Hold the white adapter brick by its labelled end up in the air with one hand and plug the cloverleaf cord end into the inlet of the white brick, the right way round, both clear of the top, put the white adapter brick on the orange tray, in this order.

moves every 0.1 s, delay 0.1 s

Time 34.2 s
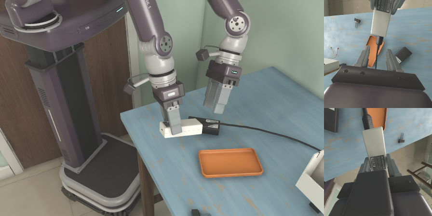C541 R511631376519595474531469410047e472515404 L540621390478587457468535588046e513533459

R533508496509506497500 L513486508
R535510495509507497500 L508489505
R537514495511508496500 L503492504
R542521496513509494500 L500496503
R541531497513509493500
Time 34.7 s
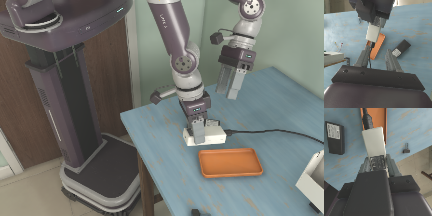C541 R530639374518598490518487402047e484527396 L546615394478587457468535588046e514531461

R534539498512508493500
R523536498508505494500
R511525499
R503512500500501498500 L498498502
hold
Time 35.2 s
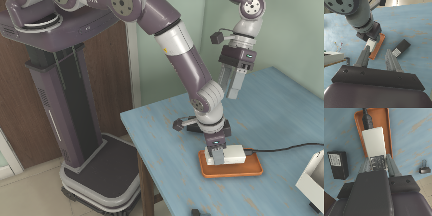C541 R542658373524597503508501400047e486549393 L546615393478588457468535588046e514531461

R500498500
R500498500
hold
hold
R499499501
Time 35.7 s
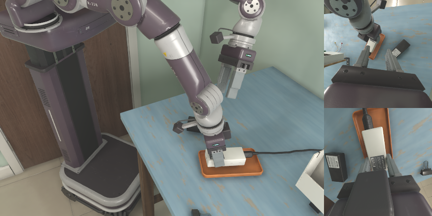C541 R543658373525597502507501400047e486550393 L546615394478588457468535588046e514531461

R499501501
R499503501
R500503501
R500503501
R499503501
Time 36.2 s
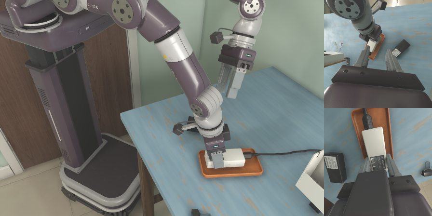C541 R543660373525597502507501400047e486552393 L546615394478588457468535588046e514531461

R499503501
R499503501
R499503501
R500503501
R499498501
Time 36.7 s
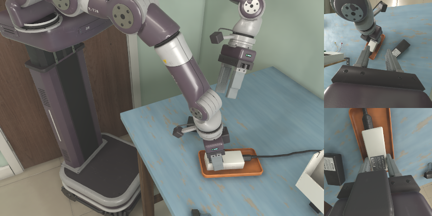C541 R542662373525597503507501400047e486555393 L546615394478588457468535588046e514531461

hold
hold
hold
hold
hold
R500498501500500499512
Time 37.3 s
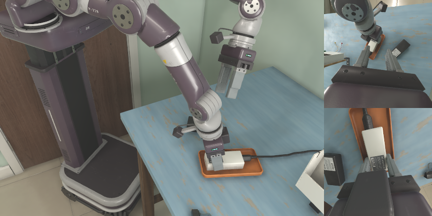C541 R542662373525597502507501400047e486554393 L546615394478588457468535588046e514531461

R500499500500500500500
hold
hold
hold
R499494502
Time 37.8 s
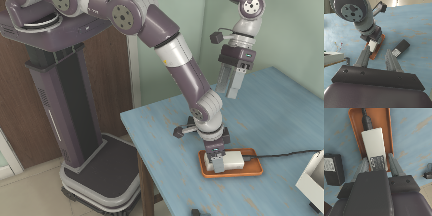C541 R543662373525597503507501400059e486555393 L546615394478588457468535588046e514531461

R499487502
R498475501499500499500
R496462501498501498500
R490455503496501496500
R481457505494501494500
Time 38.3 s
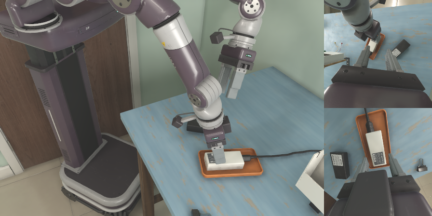C541 R541648373529596499506497400059e485537393 L546615394478588457468535588046e514531461

R478463505493502493500
R479470504494502494500
R483482503496501497500
R490493502
hold
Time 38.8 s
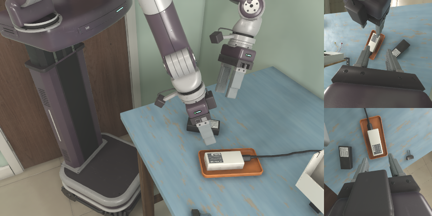C541 R533634375537592490503488401059e478522397 L546614394478588457468535588046e514531461

hold
hold
hold
R497499502
R497499502
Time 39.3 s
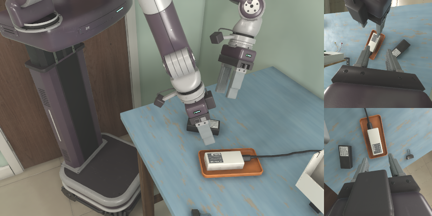C541 R533635375537592490503488401059e478522397 L546615394478588457468535588046e514531461

hold
hold
hold
hold
hold
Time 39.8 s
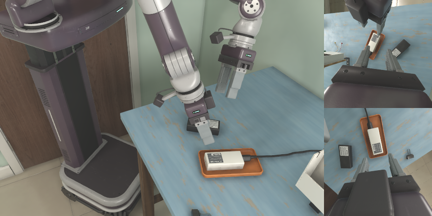C541 R533635375537593490503488401059e478522397 L546615394478588457468535588046e514531461

hold
hold
hold
hold
hold
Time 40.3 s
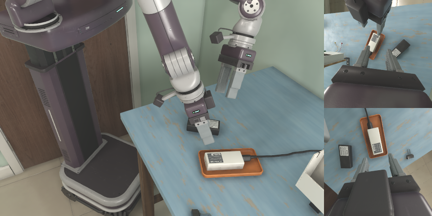C541 R533635375537593490503488401059e478522397 L546615394478588457468535588046e514531461

done
